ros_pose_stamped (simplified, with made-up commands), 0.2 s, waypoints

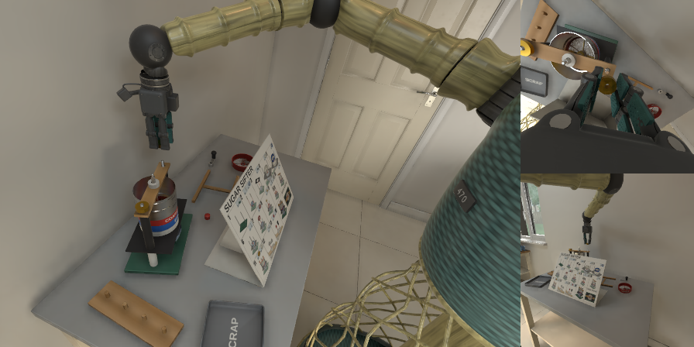R 855 -119 330, 0 1 -100, 27 -96 -1, 25. Base. Camera 488 408 720, 12 -78 -61, -96 -26 14
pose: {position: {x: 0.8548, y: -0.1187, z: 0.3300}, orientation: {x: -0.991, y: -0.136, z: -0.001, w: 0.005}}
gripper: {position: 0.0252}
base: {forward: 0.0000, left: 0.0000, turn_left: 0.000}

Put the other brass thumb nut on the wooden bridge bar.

pose: {position: {x: 0.8559, y: -0.1186, z: 0.3256}, orientation: {x: -0.989, y: -0.149, z: -0.002, w: 0.002}}
gripper: {position: 0.0157}
